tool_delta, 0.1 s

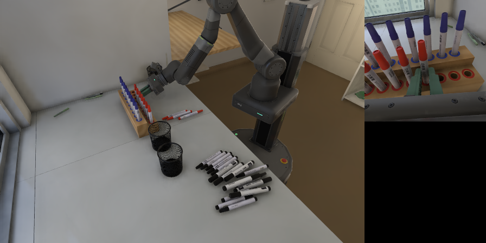R -240 602 908, -85 41 -33, -36 0 93, 12. Base. Camera 1503, -3 65 76, 100 4 0

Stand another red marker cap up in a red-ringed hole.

R496500502500500500488 B500500500
